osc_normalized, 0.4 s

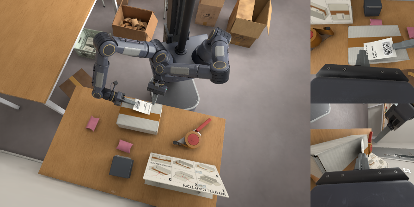R 300 -406 149, 38 82 -42, 18 38 91, 0. L 329 -281 166, 60 -38 -71, -54 -84 -1, 0. Base. Camera 721 -351 1226, -34 7 -94, 22 98 -1

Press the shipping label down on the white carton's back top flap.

[-0.014, -0.020, -0.079, 0.000, 0.000, 0.000, 1.00, -0.013, -0.297, -0.181, 0.000, 0.000, 0.000, 1.00, 0.000, 0.000, 0.000]
